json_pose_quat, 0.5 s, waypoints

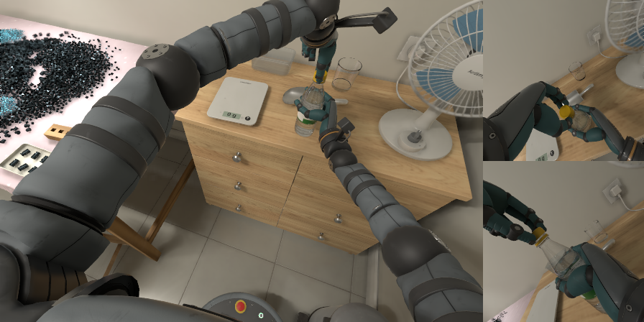R 671 43 117, 40 91 -8, 91 -39 14, 27, tips 15 31 122, 21 84 126, 5 62 125, -12 72 122, -27 79 109. L 656 15 218, 7 -12 -99, -100 0 -7, 24, tips 16 -28 124, 24 -67 125, 6 -68 125, -9 -40 59, -21 -40 54. Camera 124 25 562, 53 20 -82, 34 -94 0
{"right": {"position": [0.671, 0.043, 0.117], "rotation": [0.327, -0.587, -0.445, -0.593], "gripper": 0.027, "thumb": [0.015, 0.031, 0.122], "index": [0.021, 0.084, 0.126], "middle": [0.005, 0.062, 0.125], "ring": [-0.012, 0.072, 0.122], "little": [-0.027, 0.079, 0.109]}, "left": {"position": [0.656, 0.015, 0.218], "rotation": [0.017, 0.705, -0.706, 0.065], "gripper": 0.024, "thumb": [0.016, -0.028, 0.124], "index": [0.024, -0.067, 0.125], "middle": [0.006, -0.068, 0.125], "ring": [-0.009, -0.040, 0.059], "little": [-0.021, -0.040, 0.054]}}

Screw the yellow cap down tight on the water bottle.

{"right": {"position": [0.671, 0.043, 0.116], "rotation": [0.327, -0.587, -0.446, -0.591], "gripper": 0.011, "thumb": [0.016, 0.044, 0.119], "index": [0.021, 0.081, 0.126], "middle": [0.005, 0.053, 0.122], "ring": [-0.012, 0.073, 0.122], "little": [-0.027, 0.080, 0.109]}, "left": {"position": [0.658, 0.015, 0.218], "rotation": [0.037, 0.486, -0.871, 0.059], "gripper": 0.010, "thumb": [0.015, -0.041, 0.121], "index": [0.023, -0.060, 0.124], "middle": [0.006, -0.061, 0.123], "ring": [-0.009, -0.041, 0.057], "little": [-0.021, -0.042, 0.051]}}
